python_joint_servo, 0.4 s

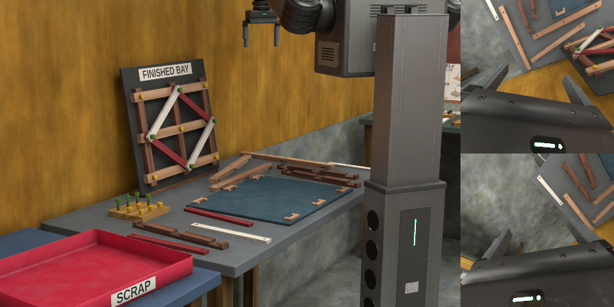R joints 132 42 -115 121 -78 28 165, 443 -297 1276, 0 0 -100, 0 100 0, 110. L joints 121 5 -124 71 -72 39 152, 612 131 1266, 0 0 -100, 0 100 0, 110. Torso joints 904. Base. Camera -1831 1261 1432, 90 -37 -21, -38 -92 0
right.servo_j([2.306, 0.734, -2.015, 2.115, -1.362, 0.492, 2.882])
right.gripper.move(0.110)
left.servo_j([2.117, 0.095, -2.168, 1.231, -1.252, 0.687, 2.653])
left.gripper.move(0.110)
torso.move(0.904)
base.move(0.000, 0.000, 0.000)

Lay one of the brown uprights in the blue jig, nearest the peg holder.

right.servo_j([2.307, 0.735, -2.014, 2.117, -1.362, 0.492, 2.884])
left.servo_j([2.118, 0.098, -2.165, 1.237, -1.252, 0.685, 2.655])
base.move(0.000, 0.000, 0.246)
